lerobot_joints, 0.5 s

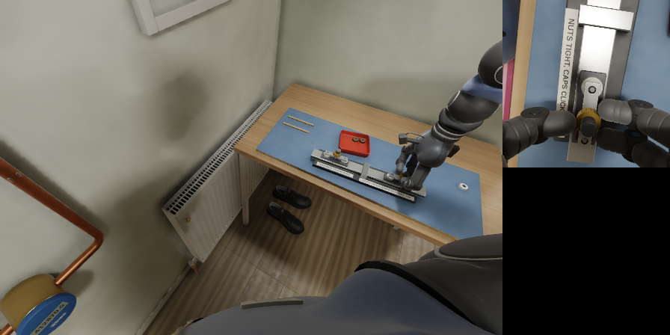R joints 22 112 -36 137 -67 5 165, 389 -572 70, 0 0 -100, 78 -62 0, 19, tips 0 -21 159, 15 20 160, -15 21 160. Torso joints 536. Base. Camera 138 -16 607, 60 -17 -78, -26 -96 1
{"j1.pos": 22.1, "j2.pos": 111.8, "j3.pos": -35.6, "j4.pos": 136.7, "j5.pos": -66.7, "j6.pos": 5.2, "j7.pos": 165.4, "grip.pos": 13, "thumb_x.pos": 0.0, "thumb_y.pos": -21.5, "thumb_z.pos": 158.5, "index_x.pos": 15.2, "index_y.pos": 20.3, "index_z.pos": 160.1, "middle_x.pos": -15.2, "middle_y.pos": 20.5, "middle_z.pos": 160.0, "t1.pos": 536.3, "forward.pos": 0.0, "left.pos": 0.0, "turn_left.pos": 0.0}

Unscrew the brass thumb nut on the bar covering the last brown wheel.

{"j1.pos": 22.1, "j2.pos": 111.7, "j3.pos": -35.5, "j4.pos": 136.7, "j5.pos": -66.9, "j6.pos": 5.2, "j7.pos": 167.7, "grip.pos": 9, "thumb_x.pos": 0.0, "thumb_y.pos": -19.7, "thumb_z.pos": 157.8, "index_x.pos": 15.2, "index_y.pos": 14.2, "index_z.pos": 160.1, "middle_x.pos": -15.2, "middle_y.pos": 14.4, "middle_z.pos": 160.0, "t1.pos": 536.3, "forward.pos": 0.1, "left.pos": 0.1, "turn_left.pos": 0.0}
